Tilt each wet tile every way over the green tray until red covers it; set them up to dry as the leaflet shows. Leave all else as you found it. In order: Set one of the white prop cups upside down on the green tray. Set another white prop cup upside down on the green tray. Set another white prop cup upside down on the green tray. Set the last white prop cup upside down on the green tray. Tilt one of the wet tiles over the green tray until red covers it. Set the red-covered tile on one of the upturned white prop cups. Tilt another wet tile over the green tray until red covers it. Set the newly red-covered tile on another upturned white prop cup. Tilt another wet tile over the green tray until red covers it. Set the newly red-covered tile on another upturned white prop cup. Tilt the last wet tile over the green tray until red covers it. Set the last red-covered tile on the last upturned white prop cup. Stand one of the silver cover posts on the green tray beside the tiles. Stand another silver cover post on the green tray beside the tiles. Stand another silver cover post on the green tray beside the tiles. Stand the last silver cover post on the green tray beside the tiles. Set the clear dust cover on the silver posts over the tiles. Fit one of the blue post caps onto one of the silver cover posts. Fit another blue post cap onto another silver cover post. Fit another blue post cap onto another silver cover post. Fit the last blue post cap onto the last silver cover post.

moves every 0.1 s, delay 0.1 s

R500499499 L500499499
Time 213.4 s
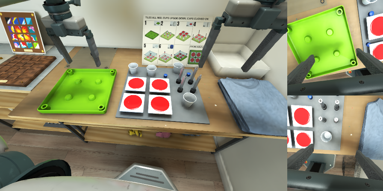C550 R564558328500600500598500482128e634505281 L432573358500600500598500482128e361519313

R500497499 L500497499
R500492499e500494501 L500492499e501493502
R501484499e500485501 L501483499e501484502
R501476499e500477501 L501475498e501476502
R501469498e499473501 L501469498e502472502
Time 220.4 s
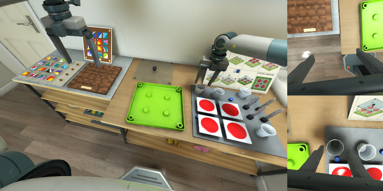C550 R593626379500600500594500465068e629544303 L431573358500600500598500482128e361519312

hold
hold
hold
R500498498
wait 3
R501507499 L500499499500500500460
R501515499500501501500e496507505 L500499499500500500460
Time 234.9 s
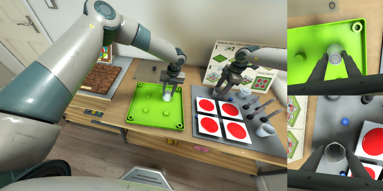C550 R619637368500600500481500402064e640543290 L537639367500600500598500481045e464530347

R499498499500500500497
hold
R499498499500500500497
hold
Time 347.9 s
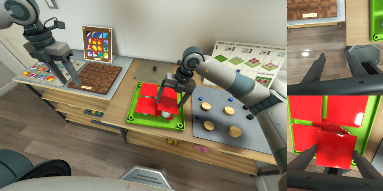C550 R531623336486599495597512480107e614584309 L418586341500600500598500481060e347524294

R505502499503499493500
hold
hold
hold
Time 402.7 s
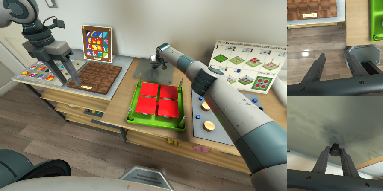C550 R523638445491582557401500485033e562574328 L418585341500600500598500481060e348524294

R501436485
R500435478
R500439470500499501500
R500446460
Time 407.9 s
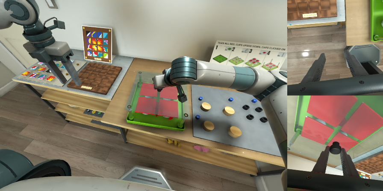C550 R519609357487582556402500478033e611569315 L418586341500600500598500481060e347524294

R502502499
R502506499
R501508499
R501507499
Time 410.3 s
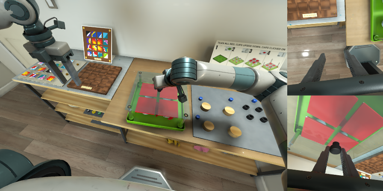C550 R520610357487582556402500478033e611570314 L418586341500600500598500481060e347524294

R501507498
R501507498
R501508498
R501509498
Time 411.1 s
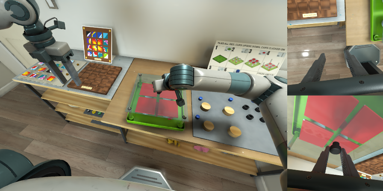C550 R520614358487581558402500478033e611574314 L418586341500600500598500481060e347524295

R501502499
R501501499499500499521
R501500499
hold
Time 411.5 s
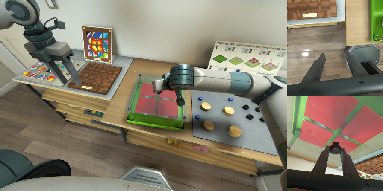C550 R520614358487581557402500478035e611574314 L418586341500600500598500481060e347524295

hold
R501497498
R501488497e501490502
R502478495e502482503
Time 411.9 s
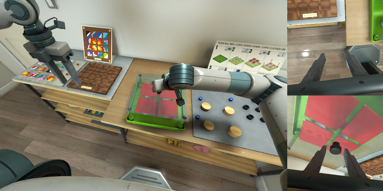C550 R520614357488581557402501478054e611573314 L418586341500600500598500481060e347524295

R506467493499498499500
R513464490497494498500
R531478482492485493500
R551495473487475489500
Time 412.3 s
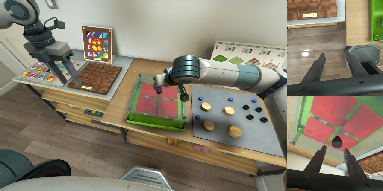C550 R521605356488582556403502476054e613566314 L418586341500600500598500481060e347524294

R566510467483468486500
R572516465482465486486
R572519464482465485500
R572520465482465485500
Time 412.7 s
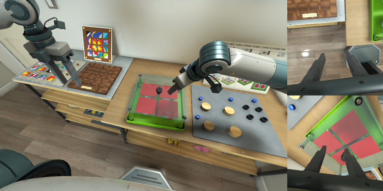C550 R541606346485592536417508445053e631560301 L418586341500600500598500481060e347524295

R570525465482465485500
R567533468483468485500e524502469
R556544474486474488500e518509475
R542552480490480491500
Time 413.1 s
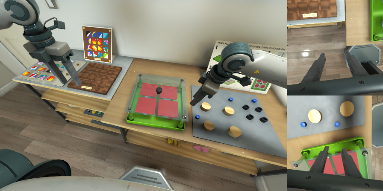C550 R565615334493599511447505415040e643560286 L418586341500600500598500481060e347525295

R525549488494488495500
R512539493497494497500
R505523497
hold
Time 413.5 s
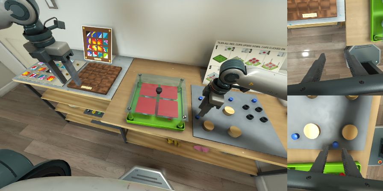C550 R575631329499600500464500407040e646565281 L418586341500600500598500481060e347524295

hold
R500500499
hold
hold
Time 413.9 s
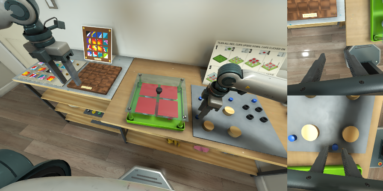C550 R576634329500600500464500407040e646567281 L418586341500600500598500481060e347524295

hold
hold
R499499500
hold
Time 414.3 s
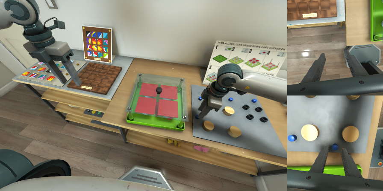C550 R576634329500600500464500407040e646567281 L418586341500600500598500481060e347524295

hold
hold
R501507499
R501514498
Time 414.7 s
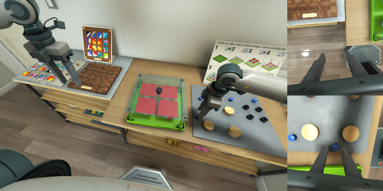C550 R576634329500600500464500407040e646567281 L418586341500600500598500481060e347524295

R501521498
R501523498
R501520499
R500515499
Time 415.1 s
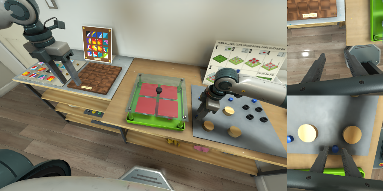C550 R576640329500600500464500407040e646570281 L418586341500600500598500481060e347524295

R500508499501499500500
R500503499
hold
R500499499
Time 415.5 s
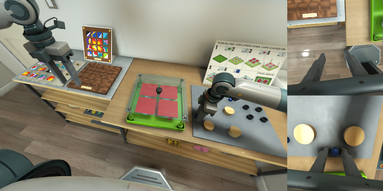C550 R576644329500600500465500406040e646572280 L418586341500600500598500481060e347524295

hold
hold
R500499499500500500469
hold
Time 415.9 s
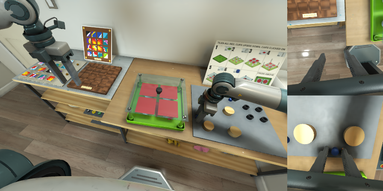C550 R576644329500600500465500406040e646572280 L418586341500600500598500481060e347524295

hold
hold
R500493499
R500482499
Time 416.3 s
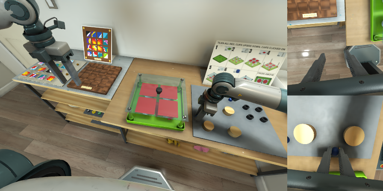C550 R576644329500600500465500406021e646572280 L418586341500600500598500481060e347524295

R498466501
R495449503
R487439510e489468522
R476436518500499500500
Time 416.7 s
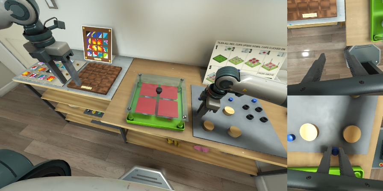C550 R575635329500600501465501406021e646568281 L418586341500600500598500481060e347524295

R463443528499498500500
R452454536500497500500
R445467541500497500500
R441477544500496500500
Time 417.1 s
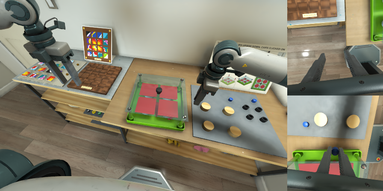C550 R564615338500600500467500406021e637558295 L418586341500600500598500481060e347524295

R439483546501496500500
R438486547501496500500
R438487547501497500500
R438488547501496500500
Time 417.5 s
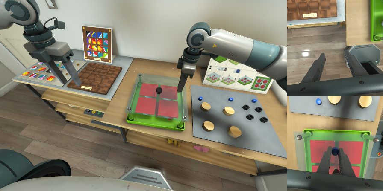C550 R544608354500600499471499404021e616554313 L418586341500600500598500481060e347524294

R439488548
R439488548502496500500
R439488548502496501500
R439488547502496501500
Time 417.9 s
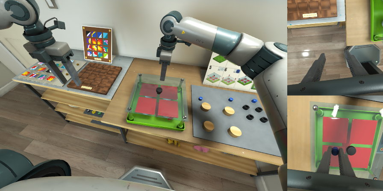C550 R523604371501600498475499403021e592550325 L418586341500600500598500481060e347524294

R441490546502497501500
R445493543502497500500
R454500537502497500500
R469510525
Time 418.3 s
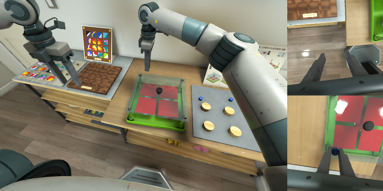C550 R502601387500600498479498402021e564545330 L418586341500600500598500481060e348524294

R484517514
R495514506
hold
R502501500
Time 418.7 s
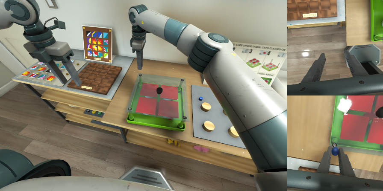C550 R493605394500600500481500402021e550546330 L419586341500600500598500481060e348524294

hold
hold
hold
hold
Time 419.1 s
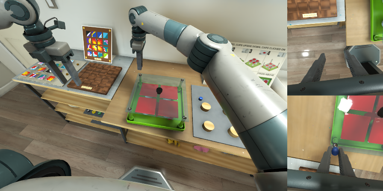C550 R493605395500600500481500402021e549546331 L419586341500600500598500481060e348524294

R502499498
hold
R502499498
R502499498
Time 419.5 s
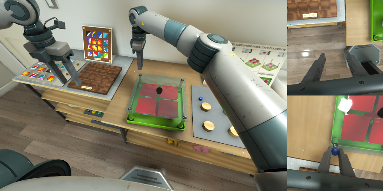C550 R494605395500600500481500402021e550547331 L419586341500600500598500481060e348524294

hold
hold
hold
R500511497
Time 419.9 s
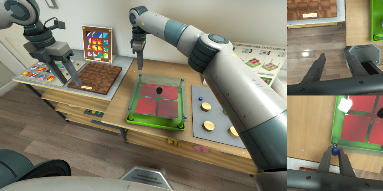C550 R494606395500600500481500402021e550547331 L419586341500600500598500481060e348524294

R500522497
R500526497500499500500
R500523498
R500517498
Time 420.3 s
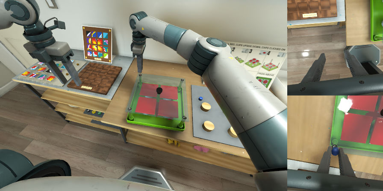C550 R494611394500600500481500402021e550550331 L419586341500600500598500481060e348524294

R500514498
R501508498
hold
hold
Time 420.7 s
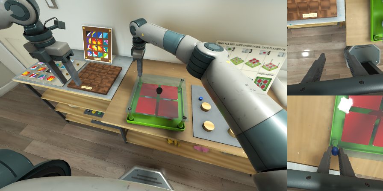C550 R493617394500600500482500402021e551553331 L419586341500600500598500481060e348524294

hold
R501500498
R501501499500500500510
R501501499500500500509
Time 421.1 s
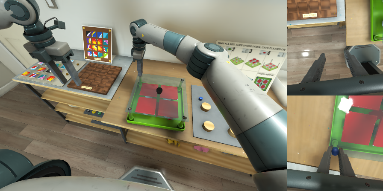C550 R493617394500600500482500402021e551553331 L419586341500600500598500481060e348524294

hold
hold
R501498498
R501489498
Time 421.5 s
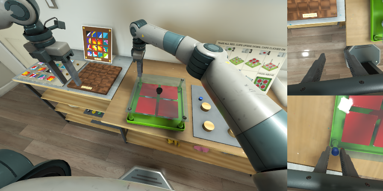C550 R494618394500600500482500402030e551554331 L419586341500600500598500481060e348524294

R501481498
R500482498
R500489498
hold
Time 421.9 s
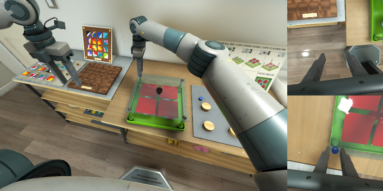C550 R494614394500600500482500402030e551551331 L419586341500600500598500481060e348524294

hold
R501499499500500500478
hold
hold
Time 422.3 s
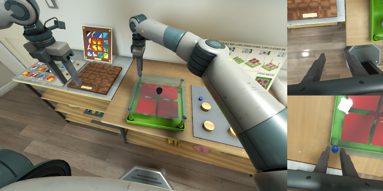C550 R493613394500600500482500402022e550551331 L419586341500600500598500481060e348524294

hold
R501500498
R501504498
R501509498
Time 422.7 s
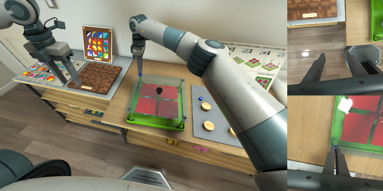C550 R493613394500600500482500402006e550551331 L419586341500600500598500481060e348524294

R501514499
R501516499
R501517498
hold
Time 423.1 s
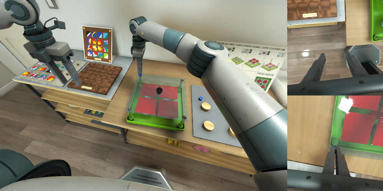C550 R493615395500600500482500402006e550552331 L419586341500600500598500481060e348524295

hold
R502505499
R503494499
R507479497499501500500
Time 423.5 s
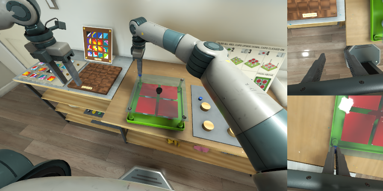C550 R493615395500600501482501402006e550552332 L419586342500600500598500481060e348524296

R515467494500503500500
R536470487501506501500
R556484480501508500500
R571499477500510500500
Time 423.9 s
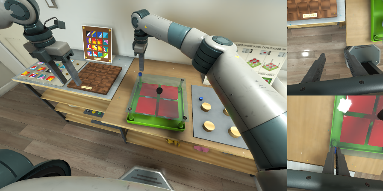C550 R498607393500600500479500402006e557548331 L419586341500600500598500481060e348524294

R576506476499511500534
R577508476499512500500
R577507475499512500500
R577507474499512500500
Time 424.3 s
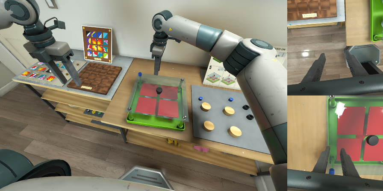C550 R522608385500600501467501406040e584550327 L418586341500600500598500481060e347524294

R578508474499511500500
R578509474499511500500
R577508475499511500500
R576507475499512500500
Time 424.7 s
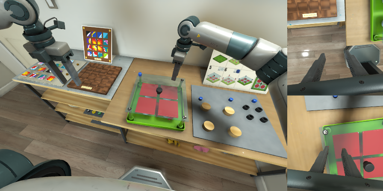C550 R548611377500600501454501411040e609553317 L418586341500600500598500481060e347524294

R576508475499512500500
R575514476499511500500
R571522477499510500500
R559536481500509500500
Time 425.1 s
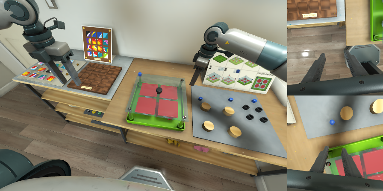C550 R574614368500600500442500418040e629555303 L418586341500600500598500481060e347525294

R544547485500507500500
R526547491
R513538495
R505523498
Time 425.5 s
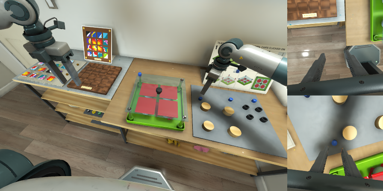C550 R591628363499600500435500424040e638562292 L418586341500600500598500481060e347525295

hold
hold
hold
hold
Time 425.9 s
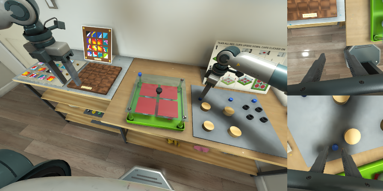C550 R592634362500600500435500424040e639565291 L418586341500600500598500481060e347524294

hold
R499499499
R498499500
hold
